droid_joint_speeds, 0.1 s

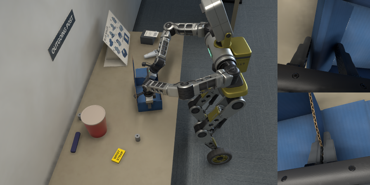R joints 80 32 -102 100 -136 66 -97, 533 -111 41, 55 0 -84, -1 -100 0, 2. L joints 97 24 -119 75 -71 62 -135, 524 118 54, 0 -12 -99, 0 -99 12, 45. Torso joints 374. Base. Camera 572 1340 1501, 1 -68 -73, -99 8 -8

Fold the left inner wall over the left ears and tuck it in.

[0.00, -0.01, 0.00, 0.00, 0.00, 0.01, 0.01, 1.00, -0.08, -0.23, -0.17, -0.16, -0.18, 0.09, 0.16, 0.65, 0.000, 0.000, 0.000, 0.00]
